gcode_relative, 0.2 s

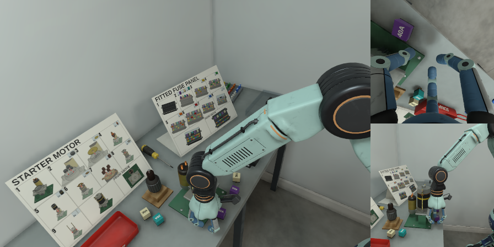R 444 145 66, 0 0 -100, -9 100 0, 36, tips 0 -43 147, 15 9 146, -15 9 146. Base. Camera 224 477 774, 49 -63 -60, -83 -55 -10

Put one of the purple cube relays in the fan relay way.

G91 G1 X0.0 Y0.0 Z0.0 A0.0 B0.0 C0.0 S35.4
